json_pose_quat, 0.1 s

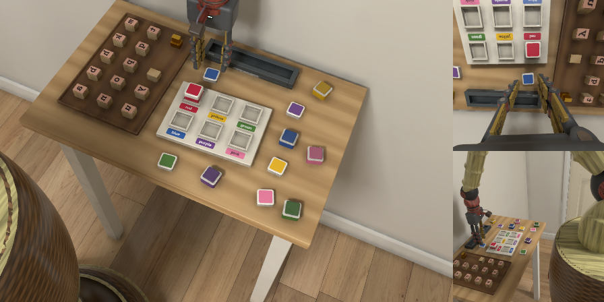R 626 -200 58, -1 0 -100, -4 100 0, 44. Base. Camera -11 -442 849, 48 14 -87, 35 -94 4
{"arm": {"position": [0.626, -0.200, 0.058], "rotation": [0.005, 0.019, -1.000, -0.002], "gripper": 0.044}, "base": [0.000, 0.000, 0.000]}

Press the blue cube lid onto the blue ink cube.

{"arm": {"position": [0.627, -0.201, 0.053], "rotation": [0.000, 0.019, -1.000, -0.001]}}
